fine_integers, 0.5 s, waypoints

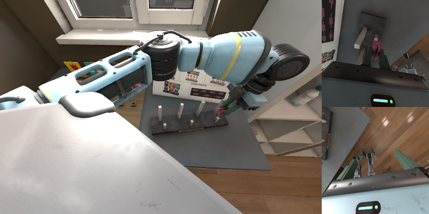R 375 -270 287, 1 1 -100, -1 -100 -1, 110. L 546 -9 123, -16 15 -98, -70 -72 0, 19. Base. Head 38 54. Camera 191 45 481, 46 36 -81, 61 -79 0
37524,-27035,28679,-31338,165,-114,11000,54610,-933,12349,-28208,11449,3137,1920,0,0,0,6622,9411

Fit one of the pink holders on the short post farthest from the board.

37497,-27037,28684,-31334,169,-113,11000,54781,-888,10806,-28314,11358,3021,0,-6,-9,1,6618,9411
